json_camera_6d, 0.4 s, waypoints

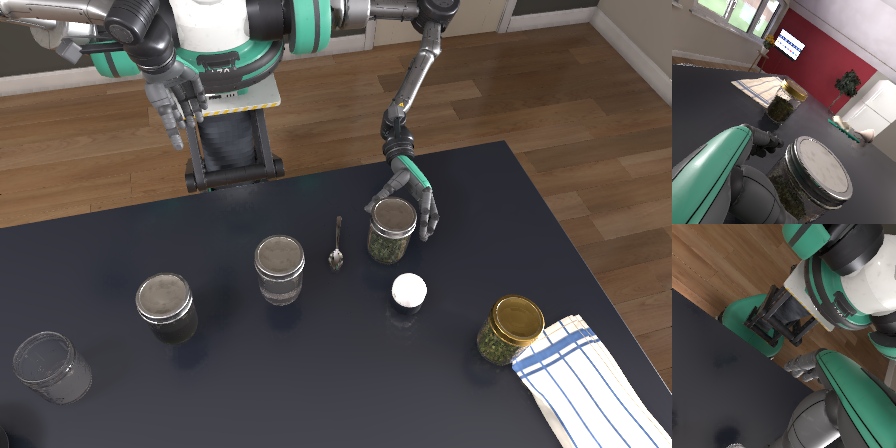R -258 -154 867, 21 85 49, -17 -46 87, 96, tips 15 -12 123, 21 106 124, 4 106 126, -12 107 121, -28 104 102. L 120 -9 1021, -47 84 -26, -88 -42 24, 96, tips 15 12 123, 21 -105 125, 4 -106 126, -12 -107 122, -28 -104 102. Camera 887, 6 -59 -80
{"right": {"position": [-0.258, -0.154, 0.867], "rotation": [-0.963, 0.267, -0.047, -0.169, -0.457, 0.873], "gripper": 0.096, "thumb": [0.015, -0.012, 0.123], "index": [0.021, 0.106, 0.124], "middle": [0.004, 0.106, 0.126], "ring": [-0.012, 0.107, 0.121], "little": [-0.028, 0.104, 0.102]}, "left": {"position": [0.120, -0.009, 1.021], "rotation": [-0.094, -0.343, -0.935, -0.877, -0.415, 0.241], "gripper": 0.096, "thumb": [0.015, 0.012, 0.123], "index": [0.021, -0.105, 0.125], "middle": [0.004, -0.106, 0.126], "ring": [-0.012, -0.107, 0.122], "little": [-0.028, -0.104, 0.102]}}

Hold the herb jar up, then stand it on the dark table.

{"right": {"position": [-0.258, -0.154, 0.868], "rotation": [-0.966, 0.256, -0.040, -0.159, -0.464, 0.871], "gripper": 0.096, "thumb": [0.015, -0.012, 0.123], "index": [0.021, 0.106, 0.124], "middle": [0.004, 0.106, 0.126], "ring": [-0.012, 0.107, 0.122], "little": [-0.028, 0.105, 0.102]}, "left": {"position": [0.137, -0.050, 1.007], "rotation": [-0.105, -0.348, -0.932, -0.881, -0.402, 0.250], "gripper": 0.095, "thumb": [0.015, 0.012, 0.123], "index": [0.021, -0.106, 0.124], "middle": [0.004, -0.107, 0.126], "ring": [-0.012, -0.107, 0.122], "little": [-0.028, -0.104, 0.102]}}
